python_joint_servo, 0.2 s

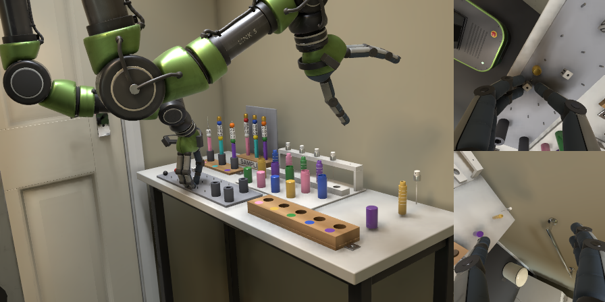R joints 16 2 117 9 -104 13, 578 -349 300, 78 -24 -58, 47 -39 79, 126, tips 0 -75 146, 12 74 147, -12 74 147. L joints -16 -6 86 -33 -53 -124, 461 161 25, 0 -1 -100, 89 45 0, 16, tips 0 17 146, 12 -16 147, -12 -16 147. Torso joints 779. Base. Camera -174 -952 416, 55 80 -24, 81 -58 -7
right.servo_j([0.281, 0.040, 2.049, 0.156, -1.811, 0.234])
right.gripper.move(0.126)
right.move_thumb(0.000, -0.075, 0.146)
right.move_index(0.012, 0.074, 0.147)
right.move_middle(-0.012, 0.074, 0.147)
left.servo_j([-0.278, -0.107, 1.506, -0.569, -0.925, -2.159])
left.gripper.move(0.016)
left.move_thumb(0.000, 0.017, 0.146)
left.move_index(0.012, -0.016, 0.147)
left.move_middle(-0.012, -0.016, 0.147)
torso.move(0.779)
base.move(0.000, 0.000, 0.000)

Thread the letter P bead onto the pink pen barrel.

left.servo_j([-0.278, -0.107, 1.505, -0.569, -0.925, -2.159])
left.gripper.move(0.006)
left.move_thumb(0.000, 0.012, 0.146)
left.move_index(0.012, -0.011, 0.147)
left.move_middle(-0.012, -0.010, 0.147)
